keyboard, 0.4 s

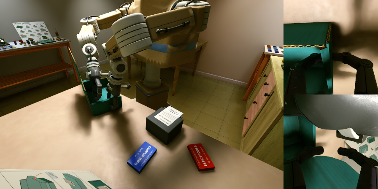R -195 355 501, 21 73 -65, 46 -66 -59, 28, tips 0 -22 130, 0 22 130. L -157 437 552, -24 97 -4, 50 9 -86, 4, tips 0 9 128, 0 -11 131. Base. Camera 465, 1 54 84, 100 -2 0

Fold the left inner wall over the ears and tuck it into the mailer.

R> a1 r1 w2 x1 L> x3
